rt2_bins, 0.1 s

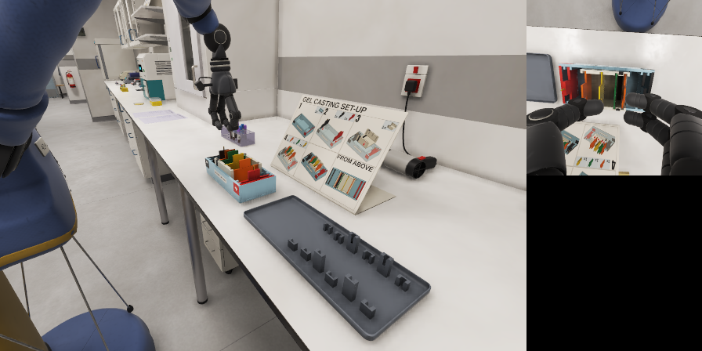R 629 -245 185, 2 -5 -100, 12 99 -5, 31, tips 0 -27 160, 15 26 160, -15 26 160. Base. Camera 199 -951 397, 58 70 -42, 77 -64 -1

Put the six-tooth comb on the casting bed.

0 121 129 134 128 128 128 164 128 128 129 128 128 128 128 128 128 128 128 128
